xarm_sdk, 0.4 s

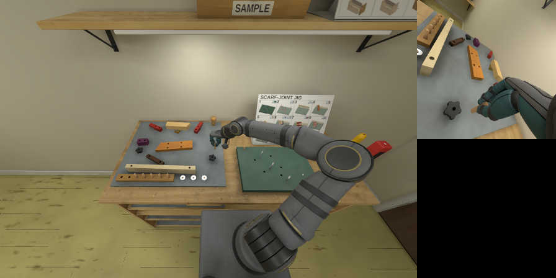R 480 123 976, 0 0 -100, 65 76 0, 1, tips 13 32 104, 20 45 105, 5 46 106. Base. Head 0 49. Camera 18 159 1543, 66 0 -75, 0 -100 0
arm.set_servo_cartesian([480.0, 123.1, 975.9, 179.8, 0.0, 139.4])
arm.set_gripper_position(8)
arm.move_thumb(13.2, 32.2, 104.4)
arm.move_index(20.0, 45.1, 105.5)
arm.move_middle(4.6, 46.1, 105.6)
base.move(0.0, 0.0, 0.0)
head.move(0.0, 48.6)

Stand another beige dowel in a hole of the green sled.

arm.set_servo_cartesian([459.8, 6.7, 975.4, 179.9, -0.2, 136.4])
arm.set_gripper_position(0)
arm.move_thumb(12.3, 40.2, 101.4)
arm.move_index(18.9, 41.0, 104.1)
arm.move_middle(4.5, 41.2, 103.4)
base.move(0.0, 0.1, 0.0)
